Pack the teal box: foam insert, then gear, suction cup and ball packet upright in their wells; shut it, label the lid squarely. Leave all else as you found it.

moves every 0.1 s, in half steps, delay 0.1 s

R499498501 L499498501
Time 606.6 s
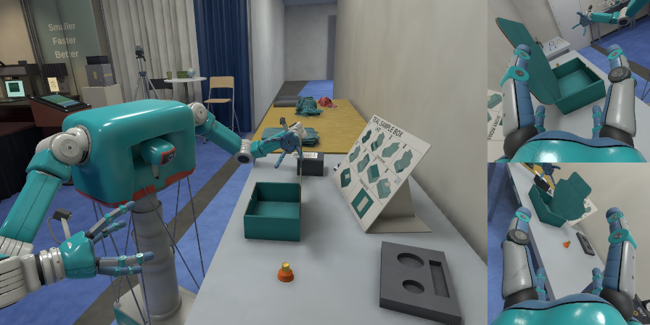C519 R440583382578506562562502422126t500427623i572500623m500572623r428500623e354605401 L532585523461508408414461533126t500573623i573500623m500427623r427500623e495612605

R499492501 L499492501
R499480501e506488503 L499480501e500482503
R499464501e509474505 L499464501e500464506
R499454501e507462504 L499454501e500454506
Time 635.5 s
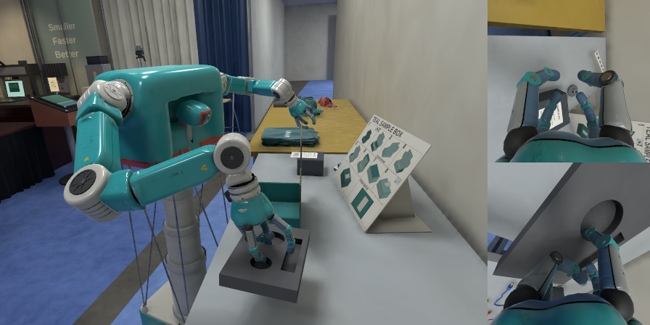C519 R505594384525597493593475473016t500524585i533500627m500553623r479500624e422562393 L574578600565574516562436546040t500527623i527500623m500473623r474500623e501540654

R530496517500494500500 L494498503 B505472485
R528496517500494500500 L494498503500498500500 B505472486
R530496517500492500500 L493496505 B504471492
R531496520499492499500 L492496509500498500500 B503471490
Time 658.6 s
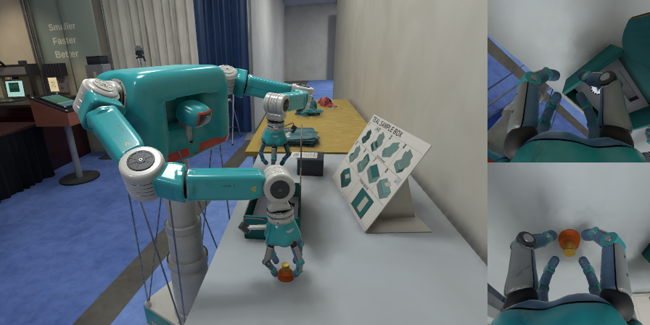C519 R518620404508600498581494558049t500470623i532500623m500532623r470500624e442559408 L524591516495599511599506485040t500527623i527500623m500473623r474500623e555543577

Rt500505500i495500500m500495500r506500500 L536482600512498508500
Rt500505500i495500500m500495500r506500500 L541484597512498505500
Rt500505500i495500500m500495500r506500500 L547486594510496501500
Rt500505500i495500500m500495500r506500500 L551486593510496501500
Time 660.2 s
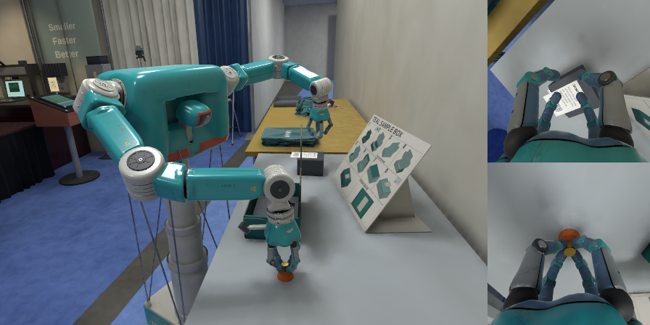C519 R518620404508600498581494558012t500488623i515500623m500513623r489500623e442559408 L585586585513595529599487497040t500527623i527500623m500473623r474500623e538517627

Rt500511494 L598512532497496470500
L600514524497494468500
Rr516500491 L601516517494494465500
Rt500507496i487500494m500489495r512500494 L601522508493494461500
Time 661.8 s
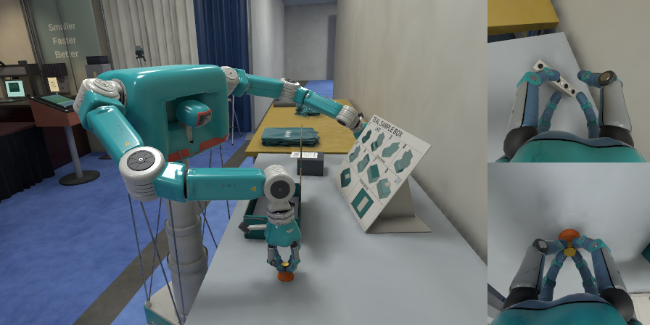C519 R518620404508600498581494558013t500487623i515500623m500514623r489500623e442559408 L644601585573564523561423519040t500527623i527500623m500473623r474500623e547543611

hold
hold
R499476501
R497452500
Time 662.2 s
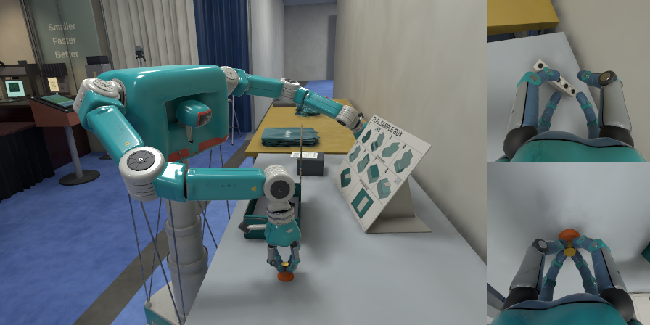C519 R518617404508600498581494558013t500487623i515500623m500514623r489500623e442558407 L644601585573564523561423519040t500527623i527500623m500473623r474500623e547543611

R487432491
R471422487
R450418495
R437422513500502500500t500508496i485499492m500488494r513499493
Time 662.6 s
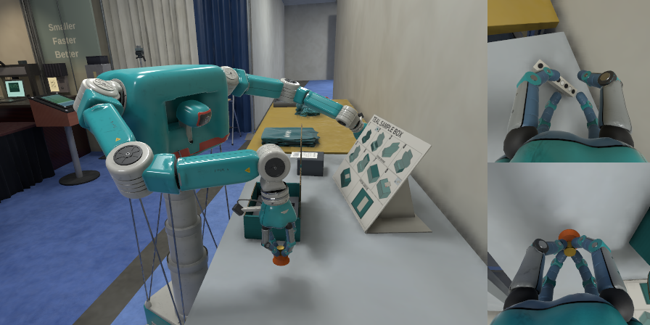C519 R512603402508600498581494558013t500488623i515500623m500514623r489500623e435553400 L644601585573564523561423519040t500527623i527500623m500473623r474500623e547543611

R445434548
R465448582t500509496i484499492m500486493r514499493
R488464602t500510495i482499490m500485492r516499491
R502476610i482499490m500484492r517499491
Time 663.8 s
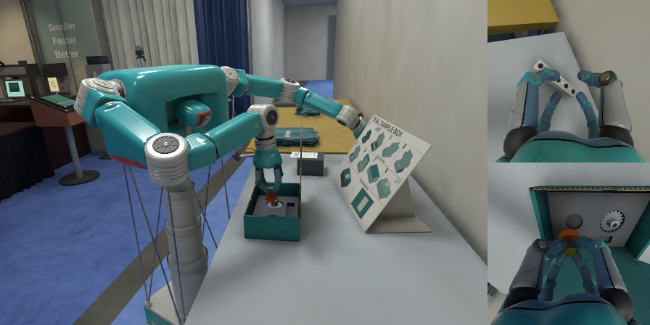C519 R515597461508600498582494557013t500488623i515500623m500514623r489500623e454555418 L644601586573564523561423519040t500527623i527500623m500473623r474500623e547543611

R502564507
R499562501
R497538500
hold
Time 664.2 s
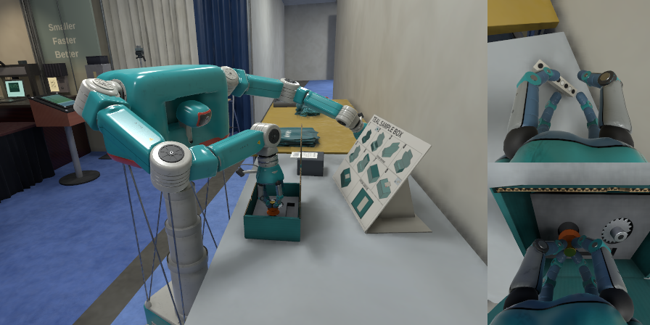C519 R516610461508600498582494556013t500488623i515500623m500514623r489500623e453561420 L644601585573564523561423519040t500527623i527500623m500473623r474500623e547543611

R499496501
hold
R499496501t500507497i486499493m501489495r512499494
R496502499i486499493m501489495r512499494
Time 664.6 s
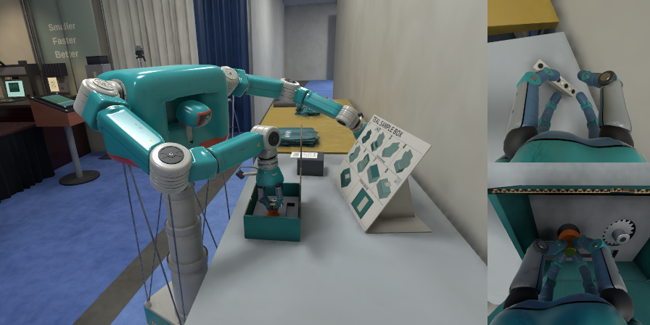C519 R516610461508600498582494557013t500488623i515500623m500514623r489500623e453561420 L644601585573564523561423519040t500527623i527500623m500473623r474500623e547543611

R494508497501500501500i486499493m501489495r512499494
R496508499501500499500i486499493m501489495r512499494
R496508499500500494500i486499493r512499494
R497506500500500494500i486499493m501489494r512499493
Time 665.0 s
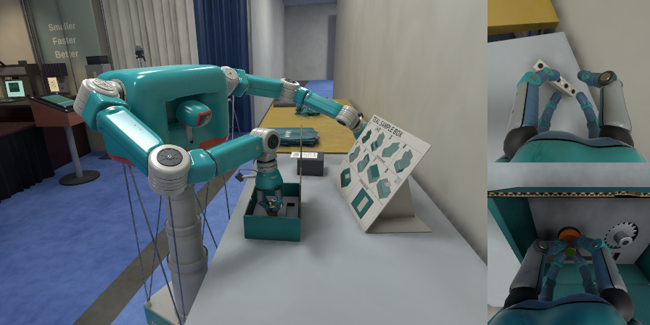C519 R515613461510599499582492557013t500488623i515500623m500514623r489500623e451562419 L644601585573564523561423519040t500527623i527500623m500473623r474500623e547543611

R497504500i486499493m501489494r512499493
R496500502i486499493m501489494r512499493
R493498502i486499493m501489495r512499494
R496500502502500507500i486499493m501489495r512499494
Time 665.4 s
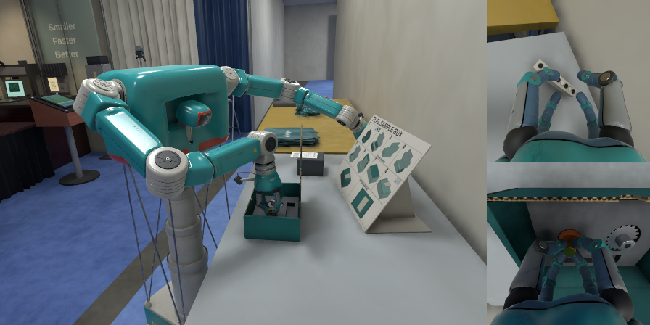C519 R514613461510599499582492556013t500488623i515500623m500514623r489500623e450563419 L644601585573564523561423519040t500527623i527500623m500473623r474500623e547543611

R501502501502500515500i486499493m501489495r512499494
R506502500502500518500i486499493m501489495r512499494
R506504500504500517500i486499493m501489495r512499494
R504506498503500511500i486499493m501489495r512499494
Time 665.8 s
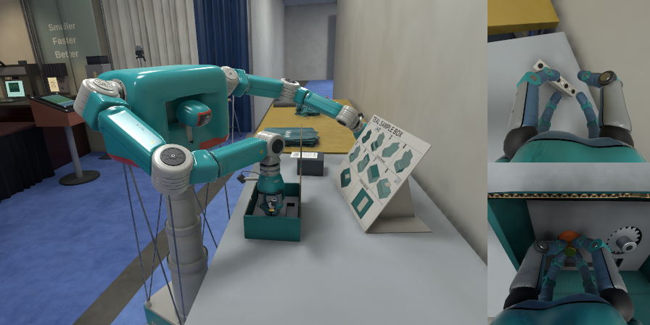C519 R515615461498600501583501556013t500488623i515500623m500514623r489500623e454562423 L644601585573564523561423519040t500527623i527500623m500473623r474500623e547543611

R503506500500500506500i486499493m501489495r512499494
R501506501500500503500i486499493m501489495r512499494
R501504501i486499493m501489495r512499494
Rt500508496i485499492m501488494r512499493
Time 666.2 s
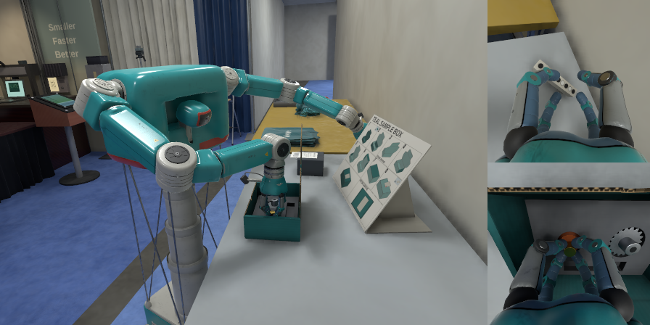C519 R515616461495600502583503556013t500488623i515500623m500513623r489500623e455562424 L643601586573564523561423519040t500527623i527500623m500473623r474500623e547543611

R500502500t500509495i484499491m501487493r514499492
Rt500510494i482499490m501485492r515499491
Rt500511494i481499489m501485492r516499491
Ri481499489m501485492r515499491 Lt500502500i504500500m500503501r496500500
Ri481498490m501485493r515498492 Li507500502r493500502
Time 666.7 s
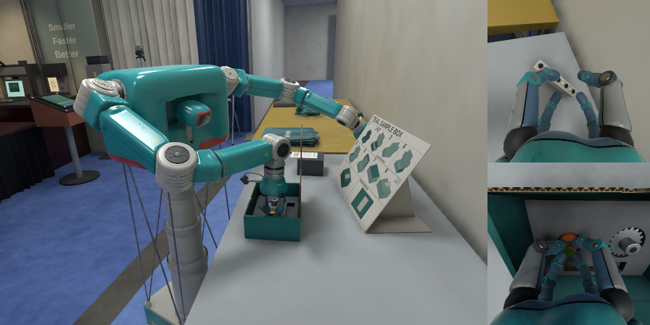C519 R515616461496600502583503556012t500488623i515500623m500513623r489500623e455562424 L643601585573564523561423519040t500527623i527500623m500474623r473500623e547543611

Ri481498490m501485493r515498492 Lt500501500m500507498
Ri481498490m501485493r515498492 Li507500501m500507498r493500501
Ri481498490m501485492r515498492 Li507500501m500507498r493500501
Ri481498490m501485492r515498492 Li507500501m500507498r493500501
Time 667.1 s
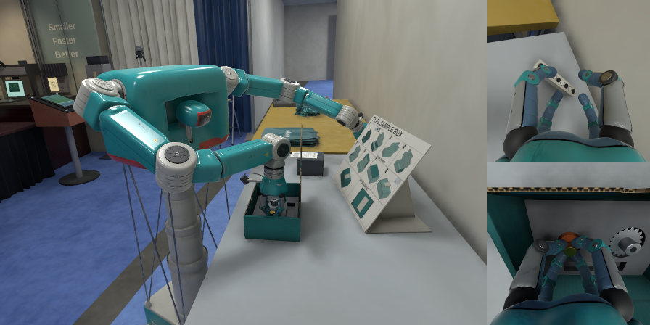C519 R515616461496600502583503556012t500488623i515500623m500513623r489500623e455562424 L643601585573564523561423519035t500528623i534500625m500480622r466500625e547543611

Ri481498490m501485492r515498492 Li507500501m500507497r493500501
Ri481498490m501485492r515498492 Li507500500m500506497r493500500
Ri481498490m501485492r515498492 Li507500500m500506497r493500500
Ri481498490m502485492r515498492 Li507500500m500506497r493500500
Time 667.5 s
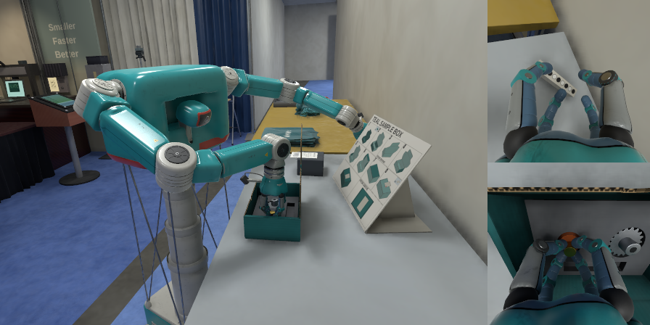C519 R515616461496600502583503556012t500488623i515500623m500513623r489500623e455562424 L644601585573564523561423519027t500528623i543500626m500488619r457500626e547543611

Ri481498490m502485492r515498492 Li507500500m500506497r493500500
Ri481498489m502485492r515498492 Li507500500m500506497r493500500
Ri481498489m502485492r515498492 Li507500499m500506496r493500499
Rt500508496i485498492m501489494r512498494 L500502500i516500498m500513491r485500498
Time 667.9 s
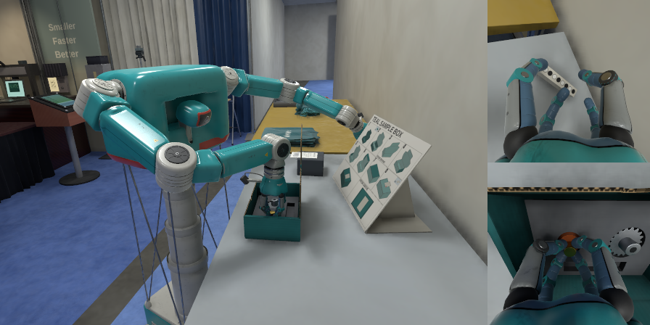C519 R515616461496600502583503556012t500488623i515500623m500513623r489500623e455562424 L644601585573564523561423519020t500528623i551500626m500495616r449500626e547543611

Rt500503499i495499498m500496498r504499498 L509526502m500512490r486500498
Rt500499500i501500500m500501500r499500500 L517552505i512500498m500512490
Rt500498500i502500500m500502500r498500500 L519556503i509500498m500511489r492500499
Rt500497500i503500500m500503500r497500500 L514546502i508500498m500510488r493500499
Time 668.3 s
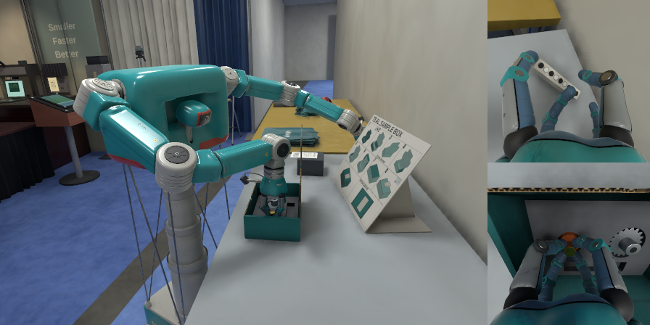C519 R515617461496600502583503556015t500486623i517500624m500514623r488500623e455562424 L646609586573565523562424519007t500528623i565500624m500507606r436500624e548549606

Rt500496500i504500500m500504500r496500500 L509534502i506500499m500509488r494500499
R499494501t500488500i512500499m500512500r486500500 L506528503i506500499m500506490r494500499
R499472501t500487500i512500499m500513500r485500500 L504528504t500497498i505500499m500504492r494500499
R496444502i509500500 L503526503t500496497i504500499m500502493r494500498
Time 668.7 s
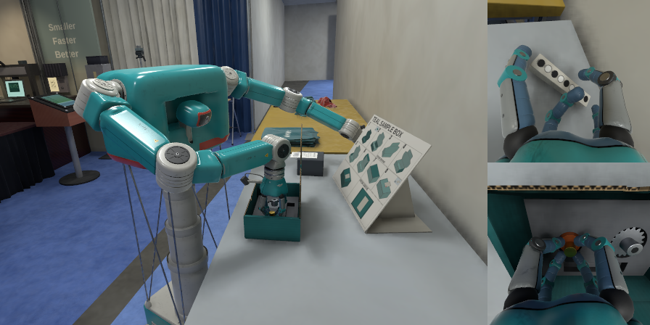C519 R516615461496600502583503556035t500475623i526500623m500523623r478500623e455561424 L649618586573565523562424519000t500528623i575500622m500518591r427500623e548554600

R490420502t500495500r493500500 L501512501m500501494
R483404501500498497500 L500500500t500497497m500500494
R479402484498488490500e491446451 Lt500498498m500500495
R474408463498476482500e474436430 Lm500499495
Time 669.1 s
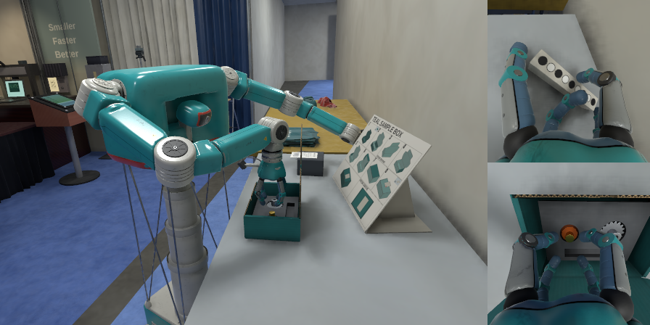C519 R513599461498600501581501558045t500471623i530500623m500529623r471500623e455553417 L649620587573564523562424519000t500523620i577500621m500518585r423500621e548556598

R475414447496466475500e454446426 Lm500499495
R476418437493462469500
R480416436490462466500
R482416437487462467500
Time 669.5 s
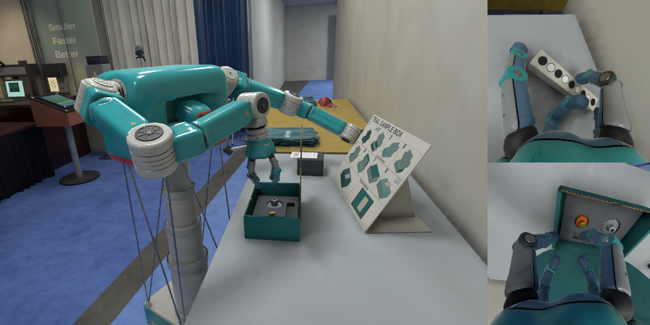C519 R508578447522598499560487579045t500471623i530500623m500529623r471500623e443542401 L649620587573564523562423519000t500522619i577500621m500517579r423500621e548555598

R489412438483464471500
R493412439479466473500
R499410442476468476500
R502410445474472479500
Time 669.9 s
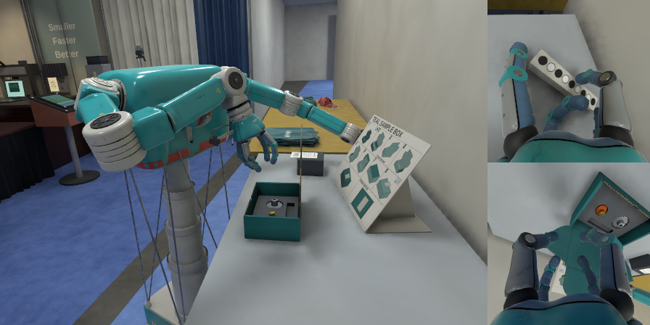C519 R507562434541591494537489592045t500471623i530500623m500529623r471500623e431532392 L649620586573564523562424519000t500522619i577500621m500517579r423500621e548555598

R509406449468474482500
R515406451463474487500
R522408458459476498500
R527412465455478508500
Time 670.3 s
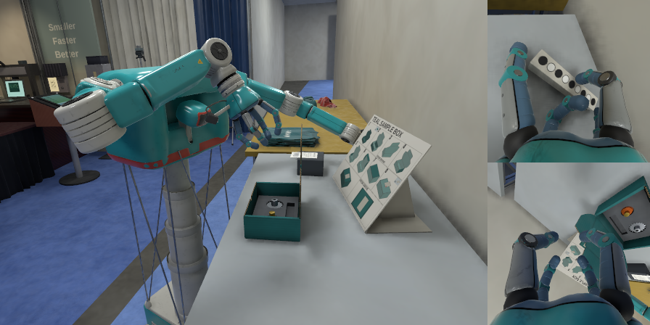C519 R511539422554582480514515598045t500471623i530500623m500529623r471500623e428520391 L649620586573564523561423519000t500522619i577500621m500517579r423500621e548555598

R531420475454482515500
R530434484456486519500
R517458494472494513500
R503484500490498505500
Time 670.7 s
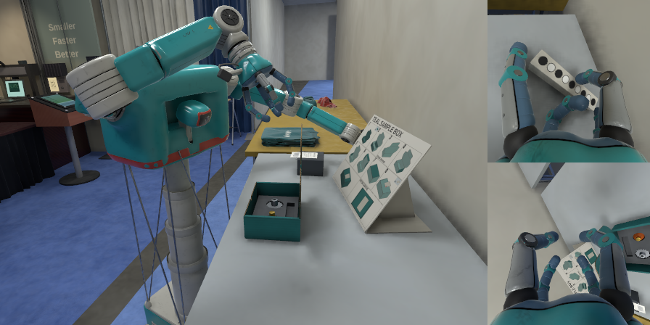C519 R517526417548579462501543590045t500471623i530500623m500529623r471500623e437507396 L649621587573564523562424519000t500522619i577500621m500517579r423500621e548555598

hold
hold
hold
R499496501
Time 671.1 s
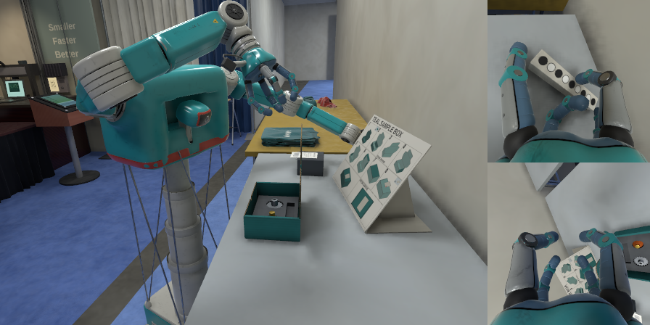C519 R517526417548579461500544590045t500471623i530500623m500529623r471500623e437507397 L649620587573564523562424519000t500522619i577500621m500517579r423500621e548555598

hold
L500496503
L500496503
hold
hold
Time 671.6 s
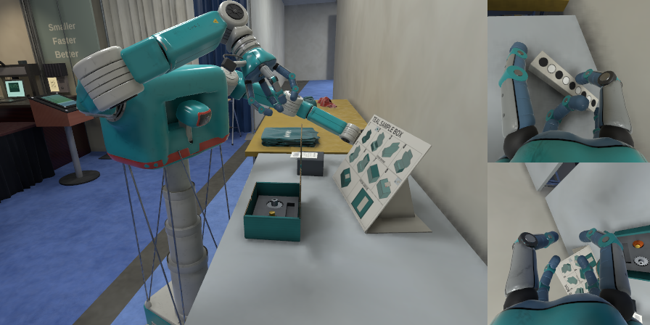C519 R517526417548579461500544590045t500471623i530500623m500529623r471500623e437507397 L649620587573564523562424519000t500522619i577500621m500517579r423500621e548555598

hold
Li497500501r505500502
Li495500502r508500503
Li495500502r507500502
Li495500501r506500501
Li496500501r505500501
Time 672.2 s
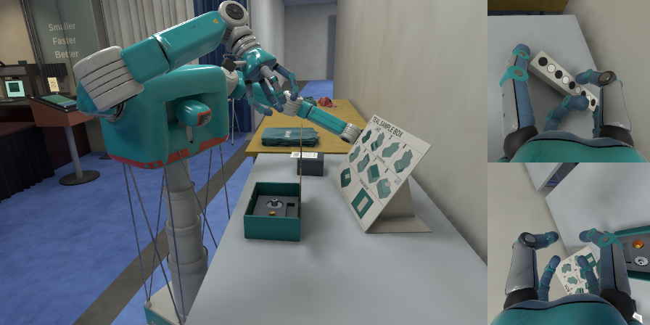C519 R517526417548579461500544590045t500471623i530500623m500529623r471500623e437507397 L649620587573564523562424519000t500522619i570500624m500517579r432500624e548555598

Li496500501r505500501
Li495500501r506500501
Li496500500r505500500
Li496500500r504500500
Lr504500500
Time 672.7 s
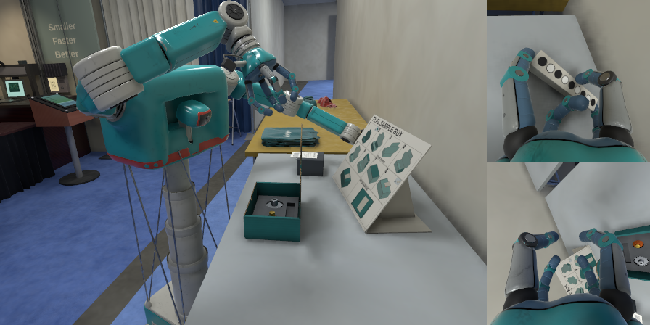C519 R517526417548579461500544590045t500471623i530500623m500529623r471500623e437507397 L649620587573564523562424519000t500522619i567500624m500517579r436500624e548555598

Li495500500r506500500
Li493500501
L500492500
L500474500
L496454502499500501500r506500501
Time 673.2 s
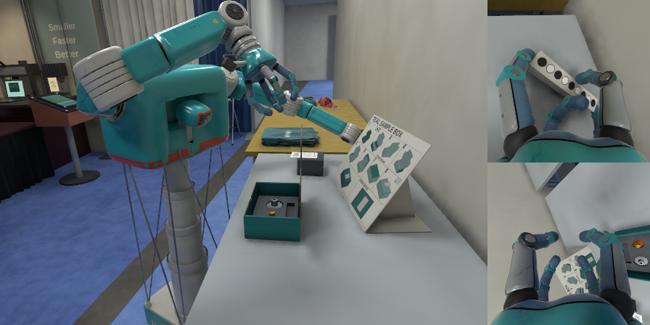C519 R517526417548579461500544590045t500471623i530500623m500529623r471500623e437507397 L649618587573564523562424519000t500522619i566500623m500517579r437500623e548554599

L480442507499500507500
L461440510499500518500
L433450511500500533500
L407462513501502544500
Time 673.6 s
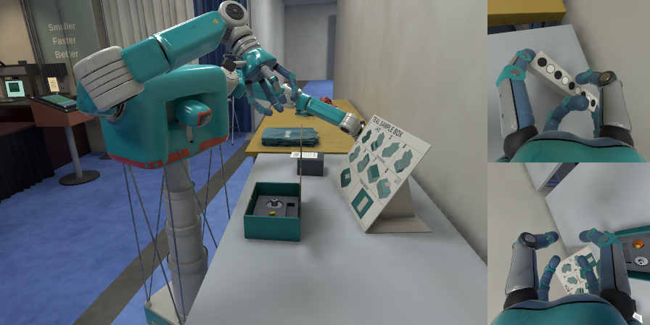C519 R517526417548579461500544590045t500471623i530500623m500529623r471500623e437507397 L643608588566571523568430519000t500522619i566500623m500517579r437500623e547544611

L396466507499504548500
L394466498498502547500
L395466490498502544500
L396466483498502541500
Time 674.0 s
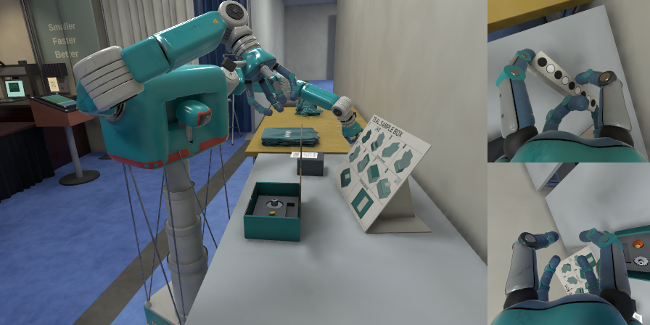C519 R517526417548579461500544590045t500471623i530500623m500529623r471500623e437507397 L620602589540589521588456518000t500522619i566500623m500517579r437500623e543532621

L398466475499502537500
L399464468499502534500
L403462460497502533500
Re500500500 L405464456497502530500e499476501
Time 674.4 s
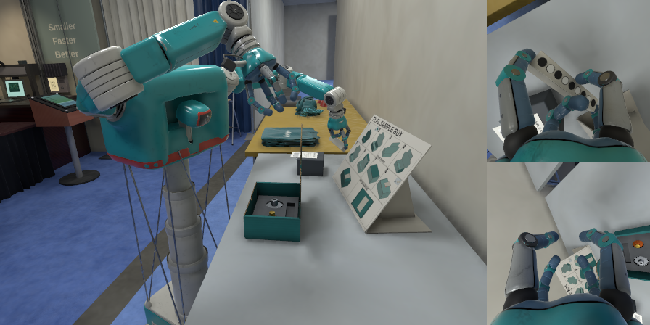C519 R517526417548579461500544590045t500471623i530500623m500529623r471500623e437507397 L598595583516597520597481516000t500522619i566500623m500517579r437500623e541526624

L409464452497502527500
L410464447497502524500
L412466442495502520500
L415466439495502517500
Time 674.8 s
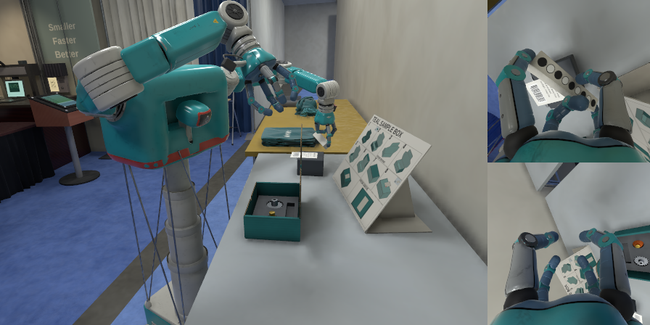C519 R517526417548579461500544590045t500471623i530500623m500529623r471500623e437507397 L577588572498598518599499514000t500522619i566500623m500517579r437500623e541523624

L416466434496502516500
L419468431495502514500
L423470427493502510500
L425470425495504506500
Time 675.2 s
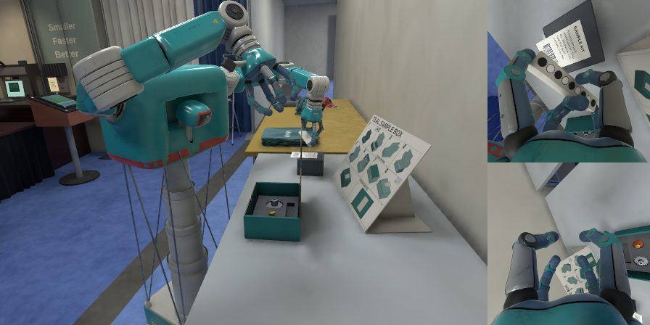C519 R517526417548579461500544590045t500471623i530500623m500529623r471500623e437507397 L557581555488598514599511511000t500522619i566500623m500517579r437500623e545525618

L427472423496504504500
L430474420494504503500e531518436
L433476417494504500500e532514424
L435478414494504495500
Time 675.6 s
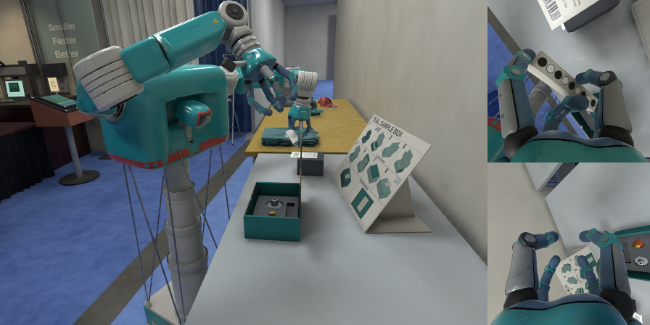C519 R517526417548579461500544590045t500471623i530500623m500529623r471500623e437507397 L543577539486598511599513508000t500522619i566500623m500517579r437500623e552529604

L438480411494504492500
L442482409492504490500e521500397
L446488408491504486500e514488393
L450492403491506481500e506486384
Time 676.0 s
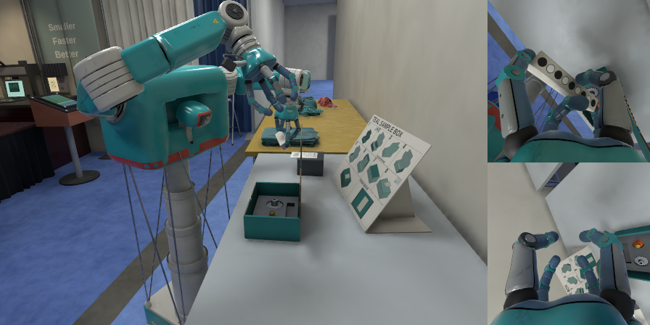C519 R517526417548579461500544590045t500471623i530500623m500529623r471500623e437507397 L530573519493600507600507504000t500522619i566500623m500517579r437500623e557530581

L456498400490508475500e496482377
L462504400490508469500e485472375
L472512401491510462500e473476375
L482522405491510457500e464488383
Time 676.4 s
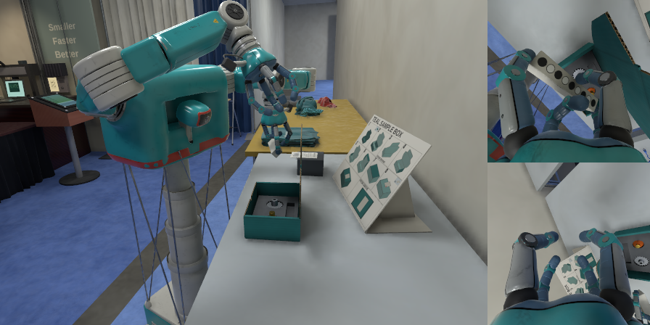C519 R517526417548579461500544590045t500471623i530500623m500529623r471500623e437507397 L521575494518598500598482498000t500522619i566500623m500517579r437500623e554525553

L495530414491512454500e459478397
L507538428492512452500e455478410
L516544441492512452500
L523548451495512452500
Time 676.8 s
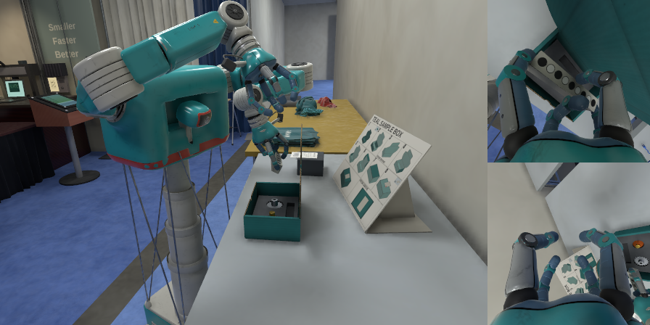C519 R517526417548579461500544590045t500471623i530500623m500529623r471500623e437508397 L522583477551586491585449492000t500522619i566500623m500517579r437500623e545523533

L531552460496512451500
L531556469497510453500
L522560482497508470500
L510564495498504487500
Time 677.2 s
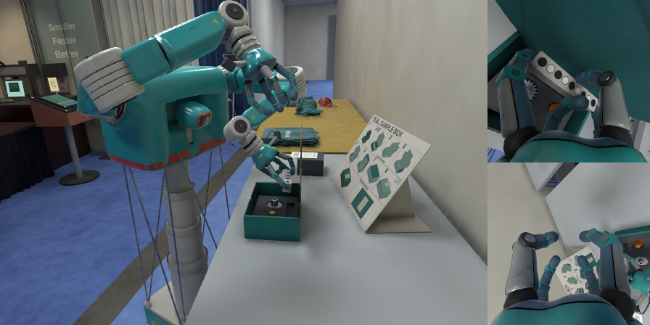C519 R517526417548579461500544590045t500471623i530500623m500529623r471500623e437508397 L529594469573567486566426488000t500522619i566500623m500517579r437500623e537529523

L501566501
L497562503
L497538503
L499510501500500500500
